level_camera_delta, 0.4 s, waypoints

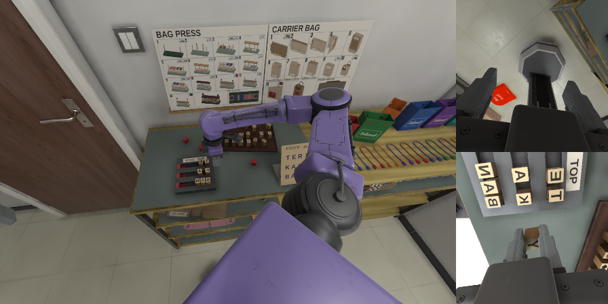R -51 581 424, 0 100 0, -21 0 98, 21. L -394 279 57, 0 100 0, 69 0 72, 94. Head -46 51. Camera 685, 0 78 63, 100 0 0

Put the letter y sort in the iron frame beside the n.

R413509441500508500479 L500500500500500500500
